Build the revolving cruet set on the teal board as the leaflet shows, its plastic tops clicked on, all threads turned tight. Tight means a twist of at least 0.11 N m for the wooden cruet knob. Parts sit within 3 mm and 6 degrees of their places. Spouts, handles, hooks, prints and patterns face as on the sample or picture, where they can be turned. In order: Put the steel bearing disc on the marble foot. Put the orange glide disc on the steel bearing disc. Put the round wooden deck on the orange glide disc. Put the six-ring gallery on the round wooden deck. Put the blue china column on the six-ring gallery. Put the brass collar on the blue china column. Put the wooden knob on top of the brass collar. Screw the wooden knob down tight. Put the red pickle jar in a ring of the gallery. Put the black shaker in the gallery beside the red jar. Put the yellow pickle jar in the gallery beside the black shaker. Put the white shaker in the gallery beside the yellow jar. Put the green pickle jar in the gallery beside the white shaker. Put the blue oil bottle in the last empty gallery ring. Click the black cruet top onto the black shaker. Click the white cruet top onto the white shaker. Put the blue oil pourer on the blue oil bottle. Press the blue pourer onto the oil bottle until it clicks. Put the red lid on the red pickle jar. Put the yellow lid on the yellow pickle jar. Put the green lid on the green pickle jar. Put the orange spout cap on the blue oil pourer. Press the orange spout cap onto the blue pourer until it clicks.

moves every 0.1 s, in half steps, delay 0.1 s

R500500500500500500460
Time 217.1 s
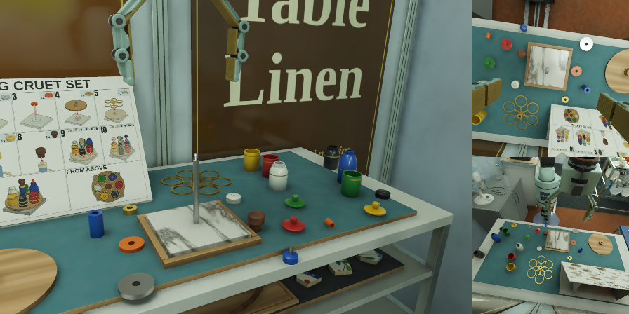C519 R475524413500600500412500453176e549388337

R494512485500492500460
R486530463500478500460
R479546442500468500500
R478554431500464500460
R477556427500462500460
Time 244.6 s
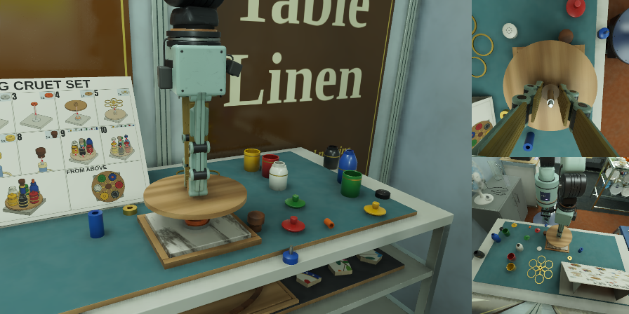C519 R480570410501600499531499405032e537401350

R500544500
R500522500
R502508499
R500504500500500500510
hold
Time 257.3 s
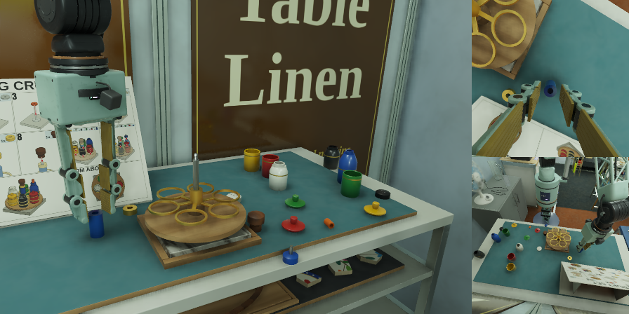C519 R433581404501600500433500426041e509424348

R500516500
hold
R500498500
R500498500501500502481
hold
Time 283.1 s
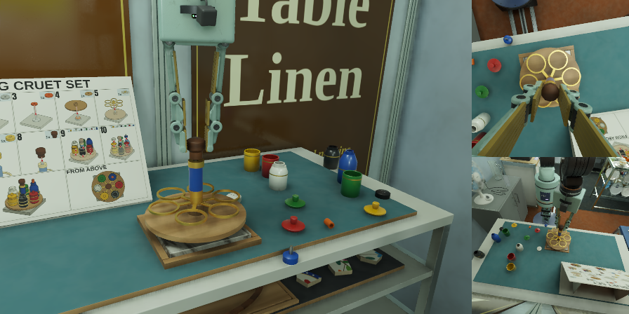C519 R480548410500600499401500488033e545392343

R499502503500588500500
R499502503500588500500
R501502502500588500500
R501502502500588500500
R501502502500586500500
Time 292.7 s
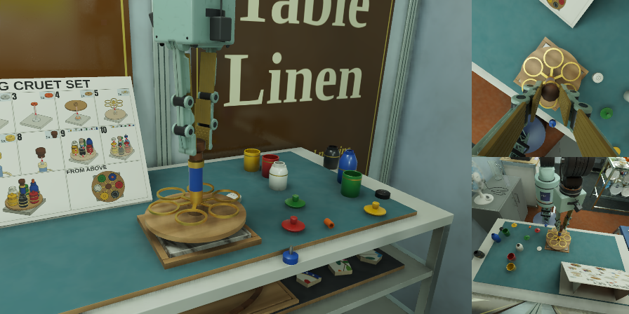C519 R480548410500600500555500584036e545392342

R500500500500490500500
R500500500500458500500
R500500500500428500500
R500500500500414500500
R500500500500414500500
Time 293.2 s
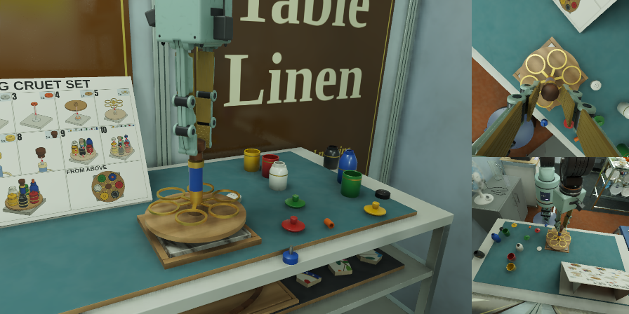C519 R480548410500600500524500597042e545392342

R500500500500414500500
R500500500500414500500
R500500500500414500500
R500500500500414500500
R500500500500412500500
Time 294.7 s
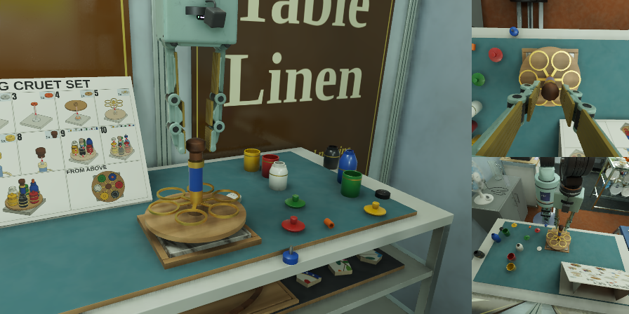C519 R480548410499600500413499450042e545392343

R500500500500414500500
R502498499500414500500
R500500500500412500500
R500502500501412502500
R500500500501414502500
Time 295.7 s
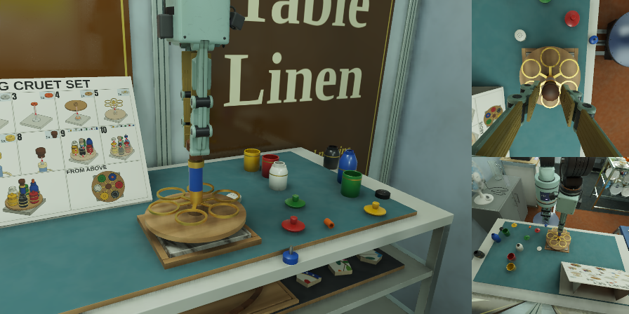C519 R480548410500600499542499409042e545392343

R500500500500414500500
R500500500500414500500
R500500500500414500500
R500500500500414500500
R500500500500428500500
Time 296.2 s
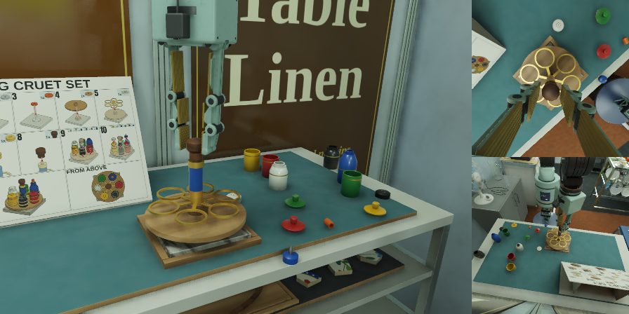C519 R480548410500600499593500464043e545392343

R500500500501462502500
R500500500501488502500
R500500500500500500500
R500500500500502500489
hold
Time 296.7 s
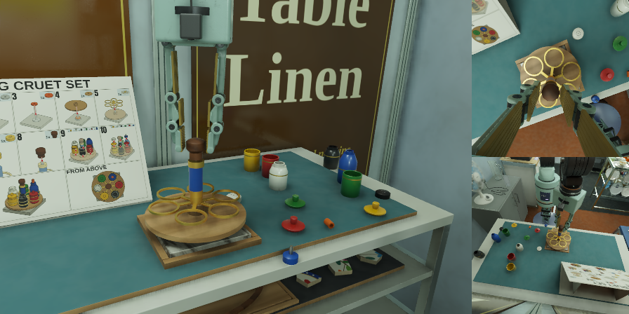C519 R480548410500600500600500496042e545392343

R500500500500500500500
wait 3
R500500500500500500497
hold
hold
R500500500500534500500
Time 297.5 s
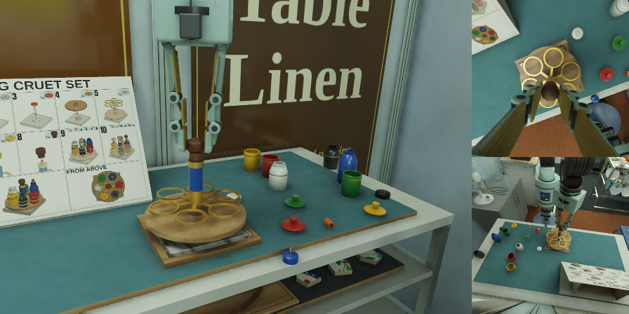C519 R480548410500600500600500496033e545392343

R500500500500570500500
R500500500500588500500
R500500500500588500500
R498500501499586498500
R498500501499586498500
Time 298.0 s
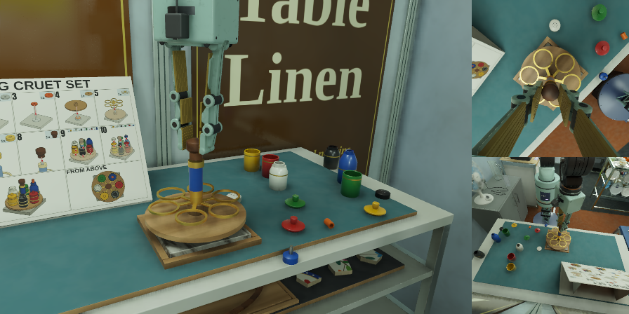C519 R480548410500600500583500444033e545392342

R498500501500586500500
R500500500500586500500
R498500501500586500500
R498500501500586500500
R498500501500586500500
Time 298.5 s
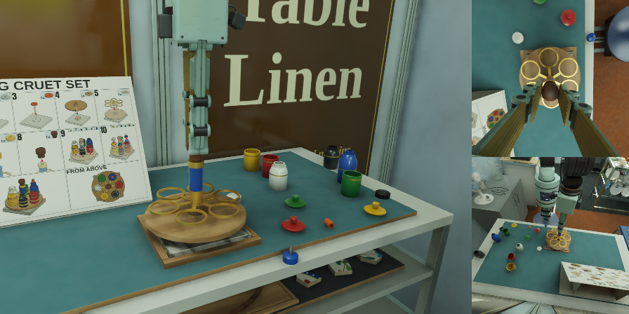C519 R480548410500600500513500401033e545392343

R498500501500588500500
R498500501500588500500
R498500501500586500500
R498500501500586500500
R498500501500586500500
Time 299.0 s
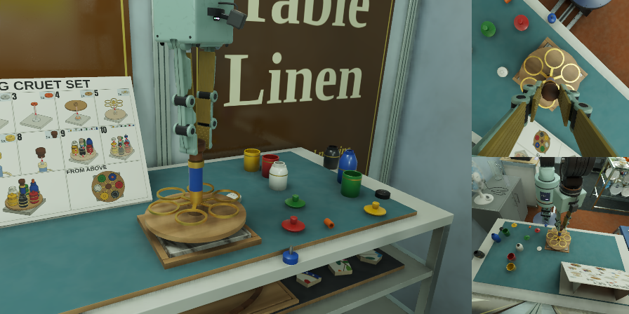C519 R480548410500600499446499416033e545392343

R498500501500586500500
R498500501500586500500
R499500503500586500500
R499500503500586500500
R499500503502586499500
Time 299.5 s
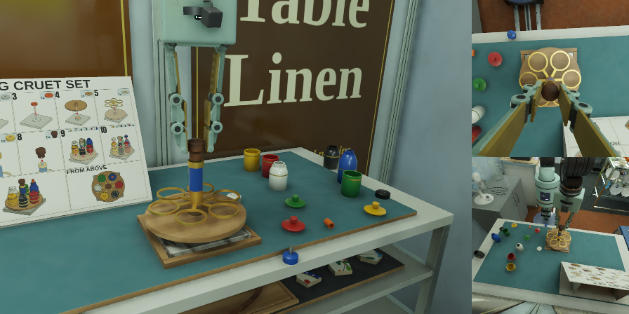C519 R480548410500600499401500485033e545392343

R498498501502588499500
R498498501500588500500
R501498502500586500500
R501498502500586500500
R501498502500586500500
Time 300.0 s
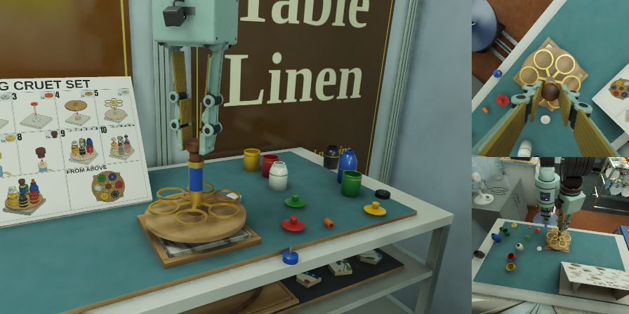C519 R480548410500600499415500553033e545392343

R501498502500586500500
R500498500500586500500
R500498500499586498500
R500498500499586498500
R500498500499586498500
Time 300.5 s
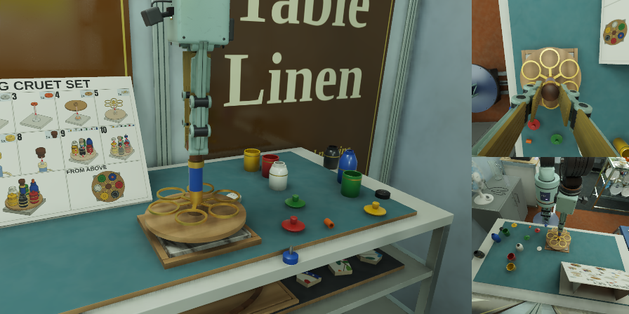C519 R480548410499600499477500597033e545392343

R500498500500586500500
R500498500500588500500
R500498500500578500509
R500498500500546500500
hold
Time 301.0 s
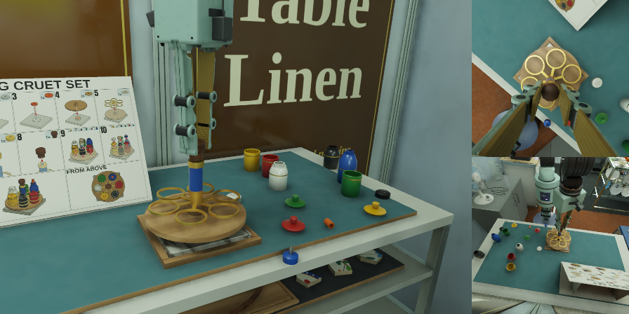C519 R480548410500600500550501587033e545392343

hold
hold
hold
R500500500500490500500
R500500500500458500500
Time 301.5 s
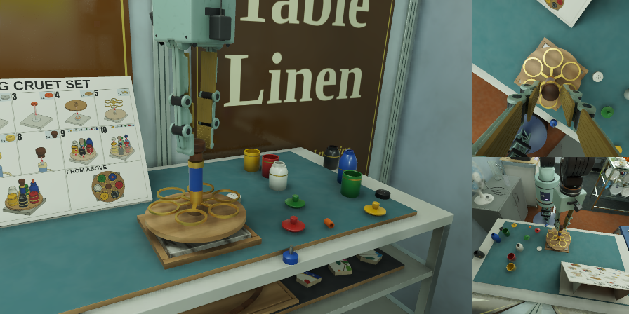C519 R480548410500600500555501583042e545392342

R500500500500428500500
R500500500500414500500
R500500500500414500500
R500500500500414500500
R500500500500414500500
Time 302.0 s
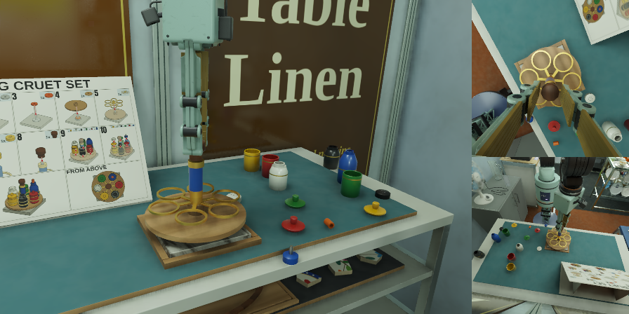C519 R480548410500600500501500600043e545392342

R500500500500414500500
R500500500500414500500
R500500500500414500500
R500500500500414500500
R500500500501414502500
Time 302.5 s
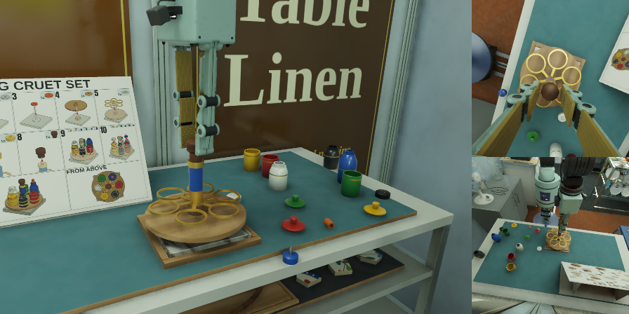C519 R480548410500600500431500572043e545392342

R500500500501412502500
R500500500500414500500
R500500500500414500500
R500502500500414500500
R502500499500414500500
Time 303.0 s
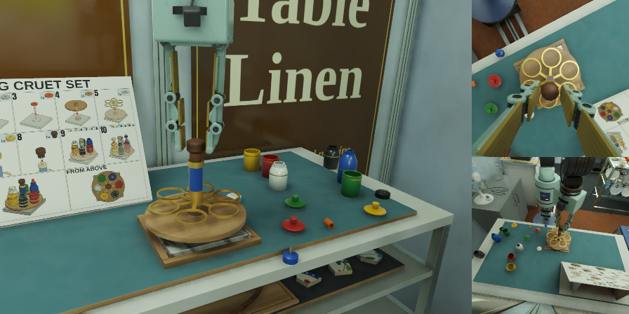C519 R480548410500600500400500502042e545392342

R500500500500414500500
R500500500500414500500
R500500500500414500500
R500500500500412500500
R500500500500412500500
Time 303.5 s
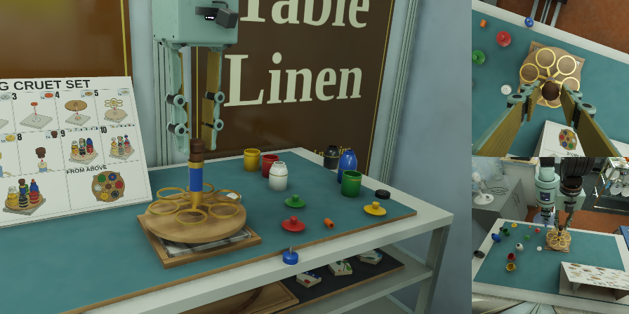C519 R480548410500600500427500432043e545392342

R500500500500414500500
R500500500500414500500
R500500500500414500500
R500500500501414502500
R500500500501414502500
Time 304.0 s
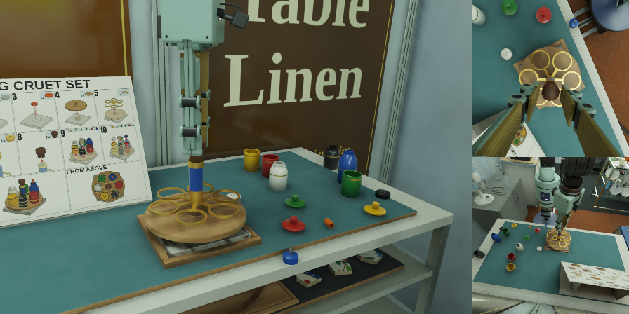C519 R480548410500600500504500400043e545392342

R500500500500414500500
R500500500500414500500
R500500500500414500500
R500500500500414500500
R500500500500414500500
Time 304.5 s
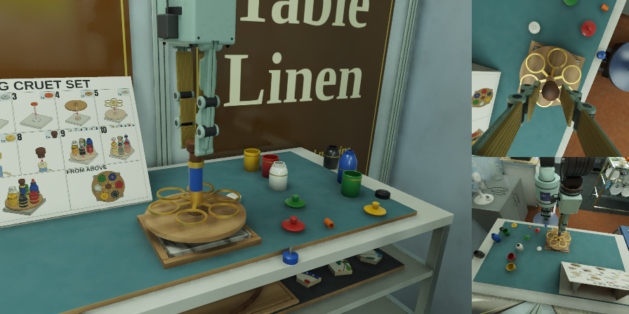C519 R480548410500600500567500426042e545392342

R500502500500414500500
R500500500501412502500
R500500500501428502500
R500500500500462500500
hold
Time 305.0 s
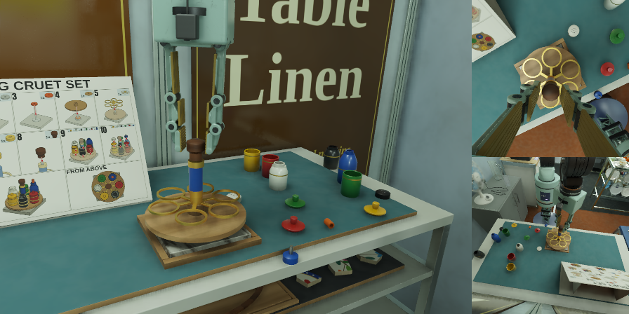C519 R480548410500600500600500491042e545392342

hold
R500500500500502500489
hold
R500500500500500500500
hold
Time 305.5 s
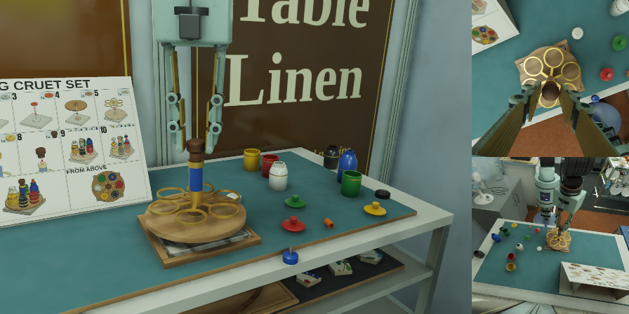C519 R480548410500600500600500496034e545392342

hold
R500500500500500500497
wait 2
R500498500500534500500
R500498500500568500500
R500498500500584500500
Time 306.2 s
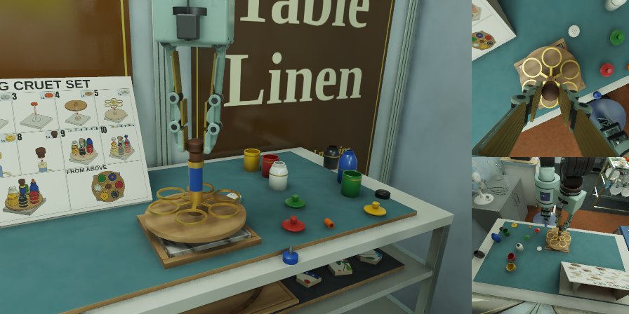C519 R480548410500600500596500473033e545392342

R500498500500584500500
R500498500500584500500
R500498500500584500500
R500498500499582498500
R498498501499584498500
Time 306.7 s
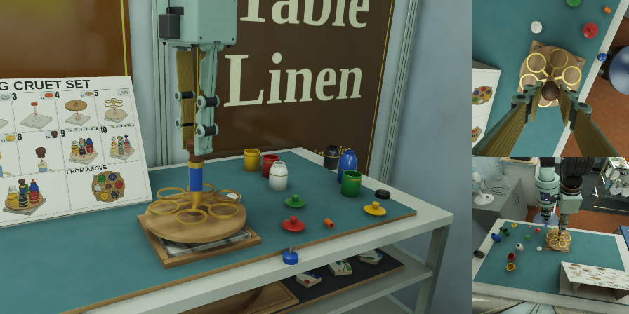C519 R480548410500600500558500419033e545392342

R500498500500586500500
R500498500500586500500
R500498500500586500500
R500498500500586500500
R500498500500588500500
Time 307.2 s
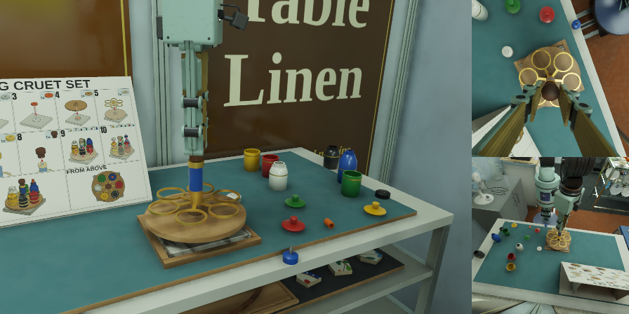C519 R480548410500600500486500401034e545392343

R500496500500590500500
R500496500500590500500
R500496500500590500500
R500496500500590500500
R500496500498590501500
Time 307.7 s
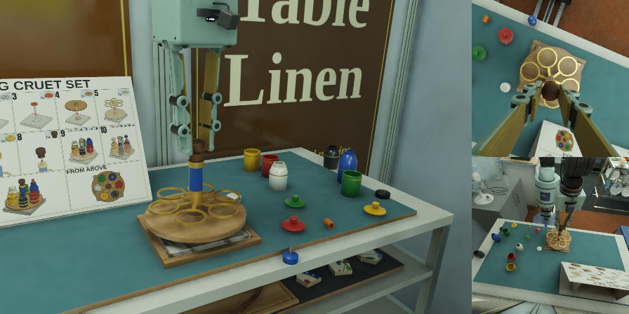C519 R480548410500600500420500439034e545392342

R500496500498590501500
R500496500500588500500
R500496500500588500500
R499496498500590500500
R499496498500590500500
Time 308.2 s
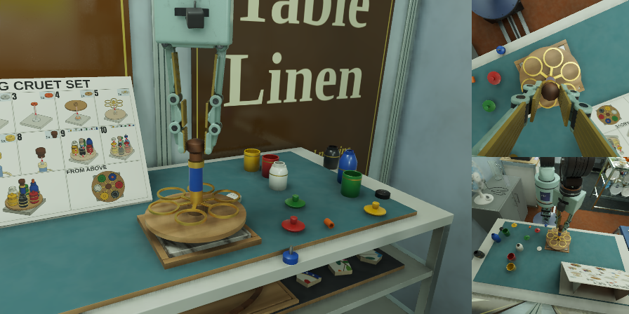C519 R480549410500600500401500513034e545392343

R500496500500590500500
R500496500500590500500
R500496500500588500500
R498496501499576498500
R500496500500556500500
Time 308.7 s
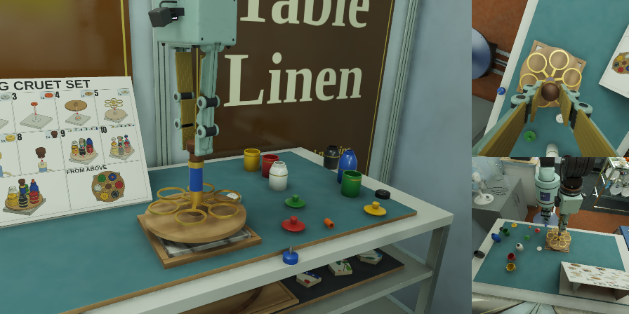C519 R480548410500600500442501582034e545393343

R500496500501534502500
R500496500
hold
hold
R500496500500502500509
hold
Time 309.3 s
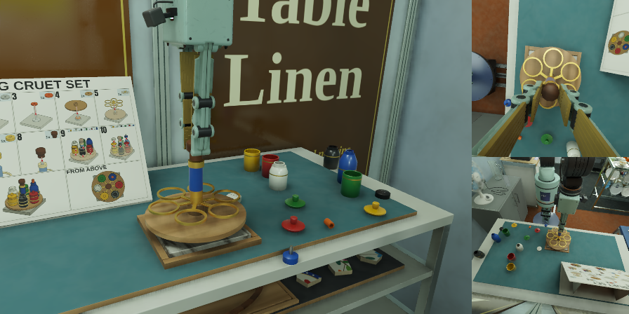C519 R480549410500600500455500589033e545392342

hold
hold
hold
R500502500
hold
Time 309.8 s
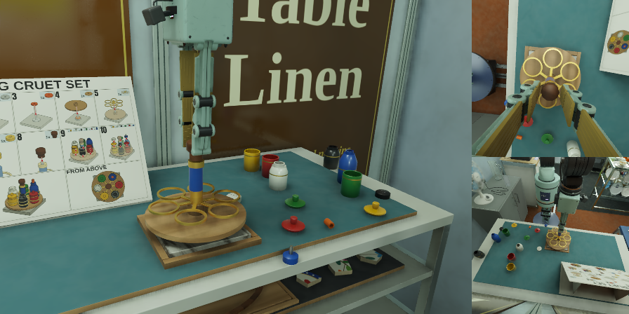C519 R480548410500600500456500590042e545392342

hold
R500500500500500500489
hold
hold
hold
R500500500500510500500
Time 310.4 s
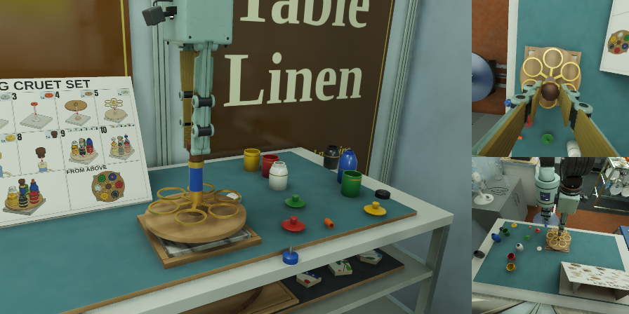C519 R480548410500600500456500590034e545392342

R500500500500540500500
R500500500500568500497
R500500500499584498500
R500500500499588498500
R500502500500574500500
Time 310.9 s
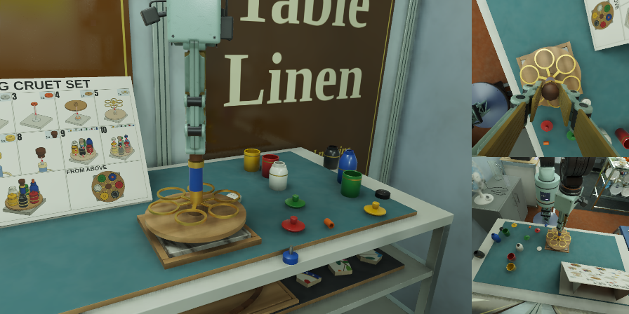C519 R480548410500600499502501600034e545392342

R500502500501558502500
R500502500500536500500
hold
hold
R500502500500502500508
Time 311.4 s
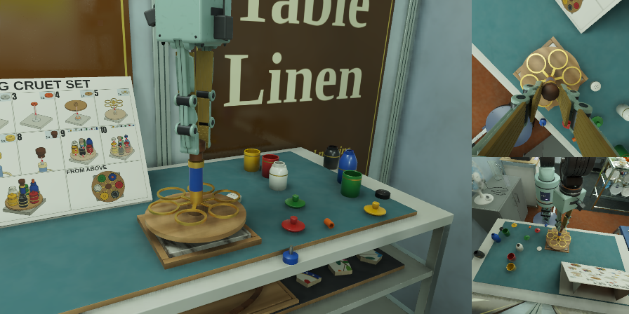C519 R480548410500600500536500593034e545392342

hold
hold
hold
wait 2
R500464500
R502432505
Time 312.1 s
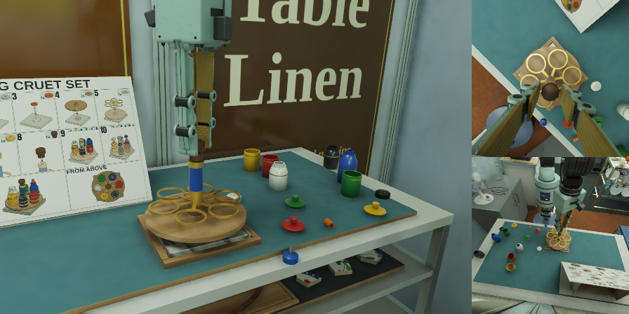C519 R480548410500600500537500593042e545392343

R517424530500496500500
R533452560500492500520
R546492585498492501500
R552520595498494501500
R554540599500496500500
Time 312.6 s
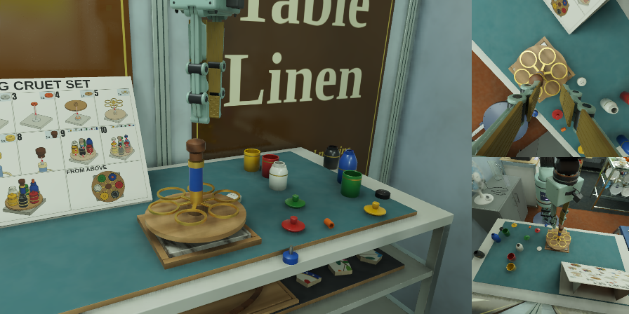C519 R485536420499600500533501594042e551390344

R555546596502496499500
R554544594504496498500
R554548594504496498500
R552548595504496498500
R554548594504494500500
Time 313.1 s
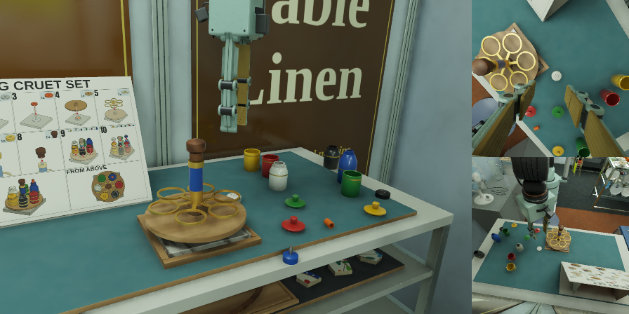C519 R500548447500600498529502596062e554403366

R554548594504494500500
R554548594
R552548595504496498500
R552550595
R552552593504496500500
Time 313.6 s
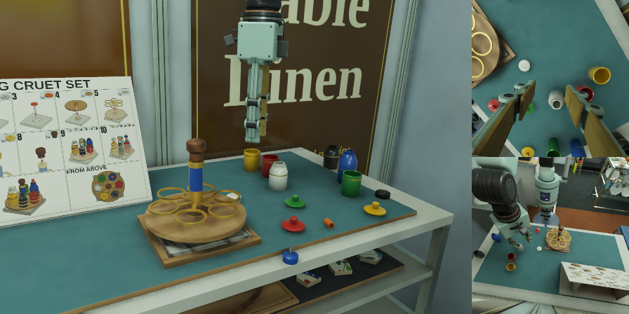C519 R512558469500600498525502597062e558414380

R549552588504496500500
R539548570506494499500
R525540546
R511524521
R503512507504498500500
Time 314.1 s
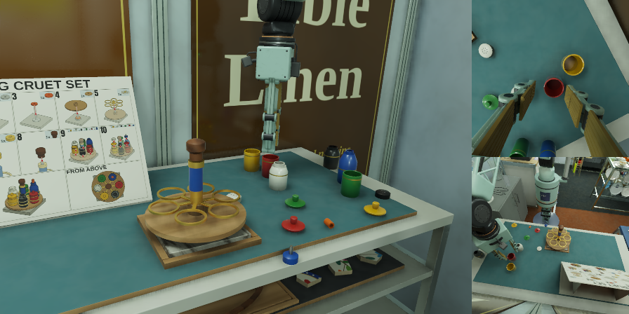C519 R522571488500600498521502598062e562428394

hold
R500502500502500499500
R500500500
hold
R500504500
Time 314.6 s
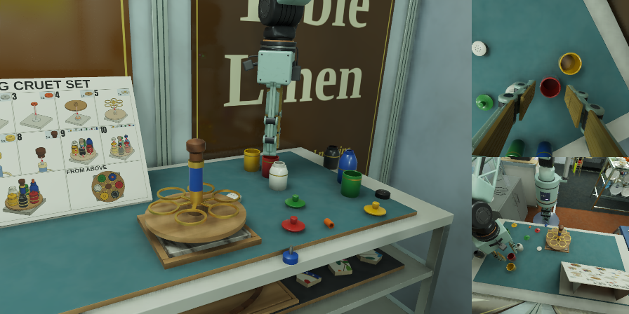C519 R523572489500600500521500598062e562429395

R500522500
R500542500
R500548500
R500534500
R500516500
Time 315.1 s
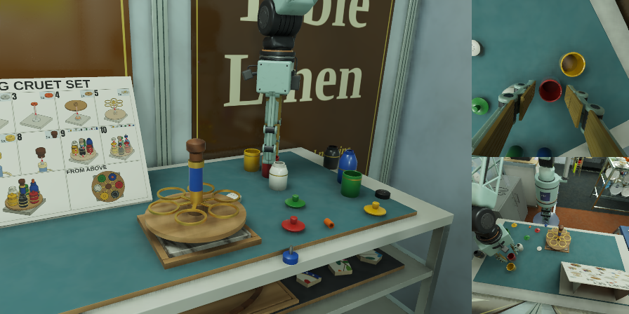C519 R523579489500600499521501598062e561432397

hold
hold
R500498500500500500480
hold
hold
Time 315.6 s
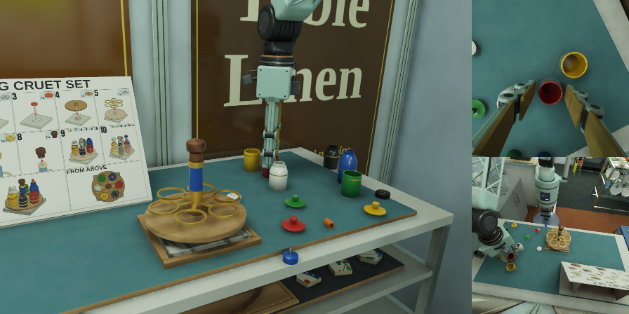C519 R523581489500600500521500598061e561433397

hold
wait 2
R500500500500500500496
hold
hold
R499468498
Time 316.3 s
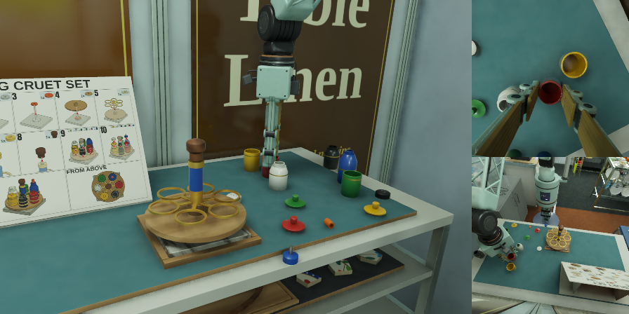C519 R523581489500600500521500598045e561433397

R497432493
R489404474
R481406456
R473422433
R466436417
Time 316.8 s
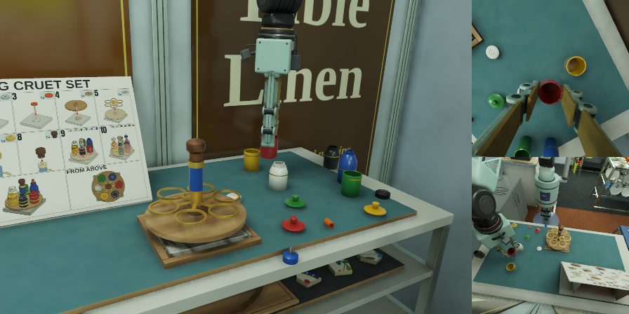C519 R520563482499600501521499598045e562422389

R460458404
R458474398
R457488397
R456494395
R456496395
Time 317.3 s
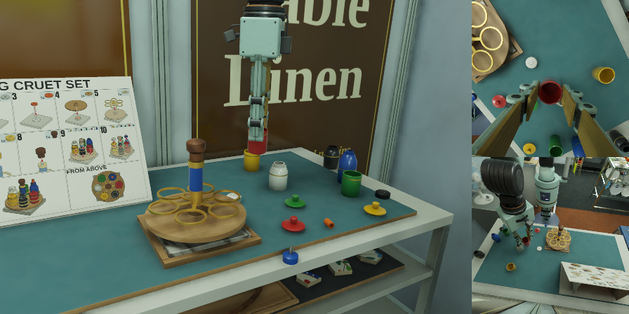C519 R510555458500600502521498598045e558406372

R455496393
R456498395
R456502395
R457512397
R459522402
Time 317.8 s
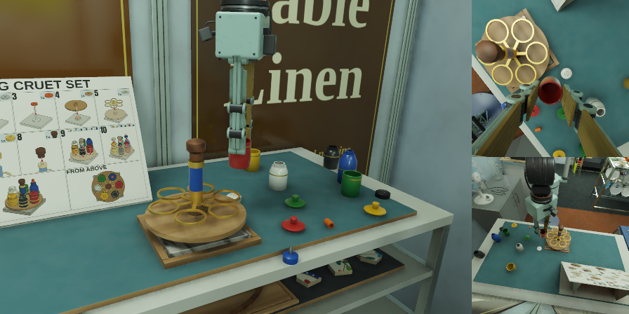C519 R499554430500600501521499598045e553396356

R471532430
R485536461
R494528485
R498516496
hold
